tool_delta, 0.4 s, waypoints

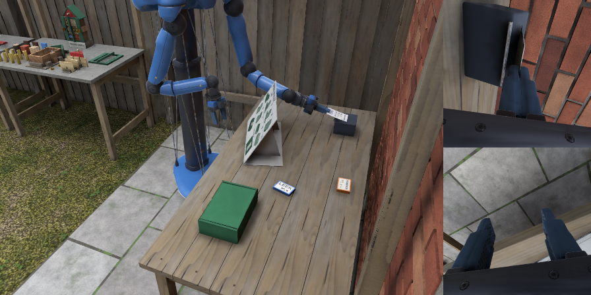R -49 995 1715, 15 98 -15, 69 0 72, 60. L 546 953 1694, 89 26 -37, 24 -97 -10, 0. Base. Camera 1057, -2 57 82, 100 4 0

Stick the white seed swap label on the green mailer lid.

R500500500 L500553441500500500502 B500500500
